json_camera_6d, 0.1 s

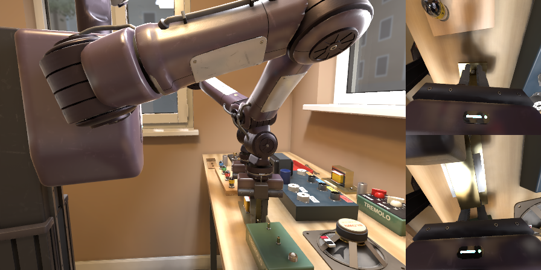R 148 226 592, 1 99 15, 99 0 -13, 15. L 152 206 717, 2 99 15, 99 0 -13, 15. Base. Camera 338, -2 -99 -15
{"right": {"position": [0.148, 0.226, 0.592], "rotation": [0.127, -0.151, 0.980, 0.992, 0.005, -0.128], "gripper": 0.015}, "left": {"position": [0.152, 0.206, 0.717], "rotation": [0.131, -0.156, 0.979, 0.991, -0.002, -0.133], "gripper": 0.015}, "base": [0.000, 0.000, 0.000]}

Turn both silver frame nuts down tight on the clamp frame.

{"right": {"position": [0.151, 0.224, 0.593], "rotation": [-0.353, -0.135, 0.926, 0.936, -0.068, 0.346], "gripper": 0.015}, "left": {"position": [0.149, 0.206, 0.717], "rotation": [-0.354, -0.140, 0.925, 0.935, -0.073, 0.347], "gripper": 0.024}, "base": [0.000, 0.000, 0.000]}
